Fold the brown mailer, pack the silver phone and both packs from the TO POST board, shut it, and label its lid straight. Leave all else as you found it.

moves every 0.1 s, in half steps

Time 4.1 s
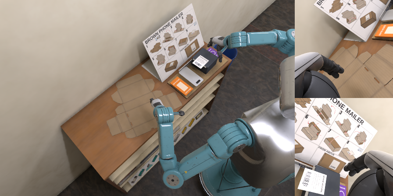C561 R575748455500600500463500593096t515488623i521606624m504606625e655715440 L495765375500600500537500407096t515512623i521394624m504394625e511762296

hold
R500492500e495512497 L500494500
R500476498e487524491 L500478498e499478496
R501460498e484522483 L501462498e499460494
R501454498e480514478 L501454498e497450495
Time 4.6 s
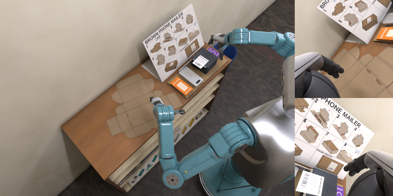C561 R575741454500600500463500593096t515488623i521606624m504606625e653718438 L495760374500600500537500407096t515512623i521394624m504394625e510758296

R500458500e479510474 L500456500e499452494
R499472502e479514474 L499468502e501460496
Re480526476 Le501478496
hold
hold
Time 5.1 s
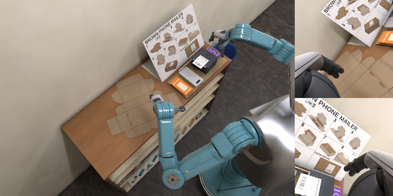C561 R575737454500600500463501593096t515488623i521606624m504606625e648723433 L495754375500600500537500407096t515512623i521394624m504394625e510749295

R500498502
hold
hold
hold
Li498500500m500512501
Li496500500m500543488
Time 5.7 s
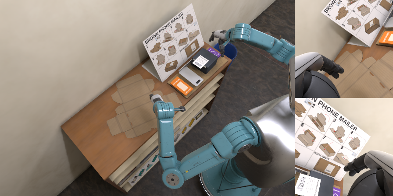C561 R575736455500600500463500593096t515488623i521606624m504606625e648723433 L495754375500600500537500407096t515512623i521394624m504397626e510749295

Li495500500m501558464
Lm502542455
Li498500500m502518467
Lm501504486
Lm500502493
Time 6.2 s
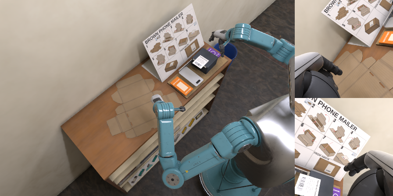C561 R575736455500600500463500593096t515488623i521606624m504606625e648723433 L495754375500600500537500407072t515512623i516395624m506456579e510749295

Lm500500495
Rm500499500 Lm500500497
Ri498500500m500488501
Ri496500500m500457488
Ri495500500m501443464
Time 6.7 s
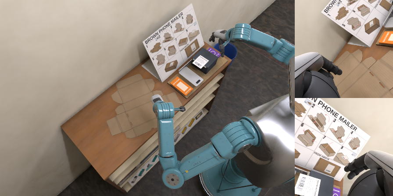C561 R575736455500600500463500593093t515488623i519605624m504587624e648723433 L495754375500600500537500407072t515512623i515394624m506456574e510749295

Rm502458455
Ri498500500m502482467
hold
Rm500498493
hold
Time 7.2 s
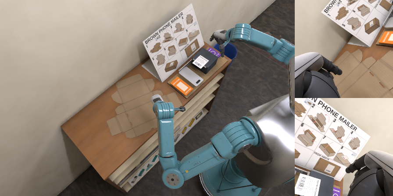C561 R575736455500600500463500593072t515488623i515605624m506543577e648723433 L495754375500600500537500407072t515512623i515394624m506456574e510749295

R518506500500494502500t500505501i500495501m500500497 L509502510500506500500t500495501i500504501
R557522497503482503500t500510501i500490501e579514529 L527508528502520500500t500490502i500510502
R589536495503472503500t500512501i500488501e624518536 L542512546504532499500t500488501i500512501
R603540494503468503500t500511499i500487495e635528523 L547512552503536497500t500489499i500513495
R601540492501468504500t500511493i500487488e633538505 L547512551503536497500t500490494i500511491
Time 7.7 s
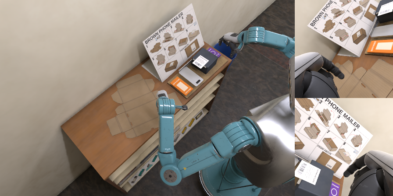C561 R590742454497600503448496585051t515501624i516590624m506543574e670727438 L503756383501600501518501402051t515499624i516410624m506456574e508748298

R599540493501468504500t500512485i501487483 L546514549505536497500t500489488i500511484
R601540494501468504500t500511485i500494490 L547514551506536499500t500489484i500509487
R601540494503468503500t500504491i500497494e632536467 L547514551504536499500t499496491i500503493
R600540495503468503500t499501498i499501500 L547514551503536497500t500495493i500502497
R600540495503468503500t500502498i500499499 L545514551505536497500t500497499i500502500m500500499
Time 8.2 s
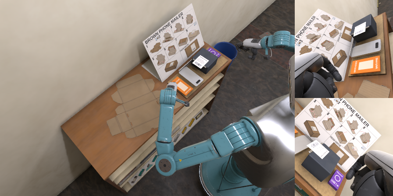C561 R616753452493600504425492566031t515515609i516578608m506543574e705736431 L515760396504600504485504401031t515485609i516422608m506456574e504746307

R600538495503470503500 L547512551505536497500t500499498i500501499m501500500e503518557
R601540492503470503500t501502498 L549514550505536497500t500498499i500503499m500500499
R601540492501468504500 L547514551503536497500t501493498i501507498m500500497
R600540495501468504500 L545514551504536499500t501500500i500501500m499500500
R598540495503468503500 L545514551506536499500t500502500i499497501
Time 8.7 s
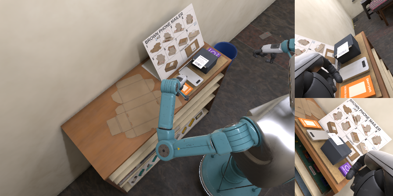C561 R643763450488599504410488542028t516517607i516577608m506543574e737727412 L528764410507600505453508412023t516480606i517428606m506456572e505750324

R600540495503468503500 L547514551505536497500t500503500m500500502
R600538495503468505500 L547514551503536497500
R600538497503468505500 L547514551504536499500i500499500
R582530499503474503500 L547514551504536499500
R541514500 L547512551503536497500
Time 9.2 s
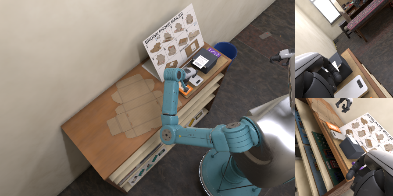C561 R668773449483599503403483516028t516517607i516577608m506543574e748708399 L540768423511599506427512433028t516483607i516423608m506456574e511753342

R510504498 L545514551503536497500
L545514551503536497500
L547514551506534499500
L547514551506534499500
L547514551504536499500
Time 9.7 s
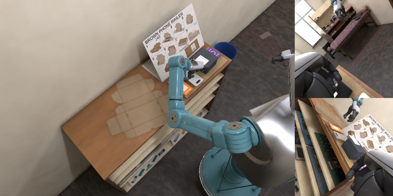C561 R669773448483599503403483514028t516517607i516577608m506543574e748707398 L553771436515599505409516461028t516483607i516423608m506456574e520751361

L545512553504536499500
L539510542504528499500
L522504522502514500500
L505502505
hold
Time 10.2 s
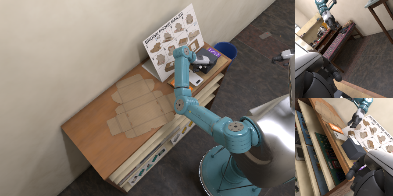C561 R669773448483599503403483514028t516517607i516577608m506543574e748707398 L561773445517598503404517480028t516483607i516423608m506456574e528746373

hold
hold
B501504502
B502512506
B504521511
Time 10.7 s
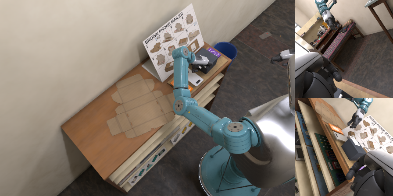C561 R666774448483598502402482513028t516517607i516577608m506543574e745707399 L558773444517599504404517479028t516483607i516423608m506456574e526746372

B505530516
B506539520
B507546523
B508552527
B509557530
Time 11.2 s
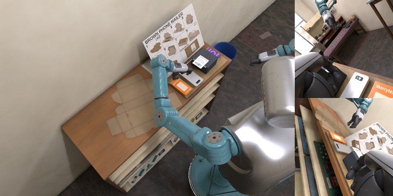C561 R634773445483598501402483505028t516517607i516577608m506543574e717707403 L526773432516599505406517471028t516483607i516423608m506456574e500746358

B510561531
B510564533
B510566534
B510566534
R500500500 B509565534
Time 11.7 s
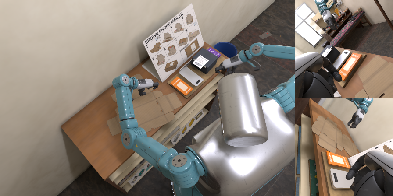C561 R584773435483599499402483493028t516517607i516577608m506543574e672707404 L479773408516598507410517459028t516483607i516423608m506456574e463746331

B509563533
B509560531
B509555528
B508549525
B507542522
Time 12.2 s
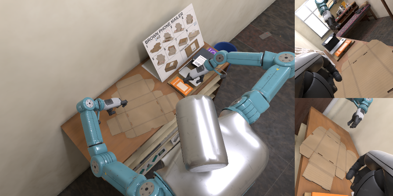C561 R540773421483599497403483481028t516517607i516577608m506543574e631707400 L439774382515598509416518449028t516483607i516423608m506456574e432746304

B506534518
B504526514
B503518509
B502509505
hold
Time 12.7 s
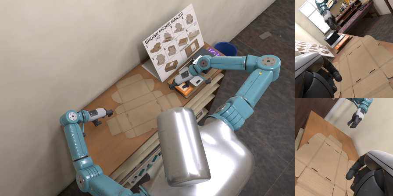C561 R523773414484599496404483477028t516517607i516577608m506543574e615707397 L423773370515598510418518445028t516483607i516423608m506456574e421746291

hold
hold
hold
hold
hold
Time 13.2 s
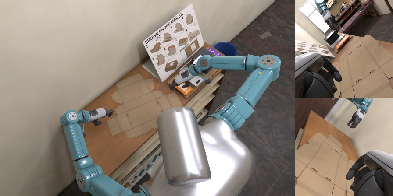C561 R523773414483599496404483477028t516517607i516577608m506543574e615707397 L424773370514598510418517445028t516483607i516423608m506456574e421746292

hold
E492502
E471507
E440515
E408523
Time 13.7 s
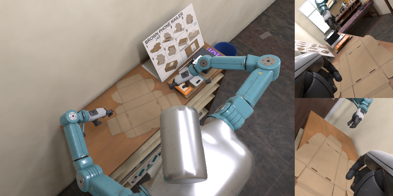C561 R523773414483599496404483477028t516517607i516577608m506543574e615707397 L424773370514598510418517445028t516483607i516423608m506456574e421746292

E380530
E361535
E352537
E353536
E366533
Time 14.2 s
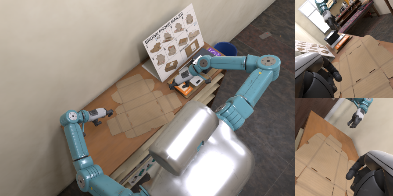C561 R523773414483599496404483477028t516517607i516577608m506543574e615707397 L424773370514598510418517445028t516483607i516423608m506456574e421746292

E388528
E419520
hold
hold
hold
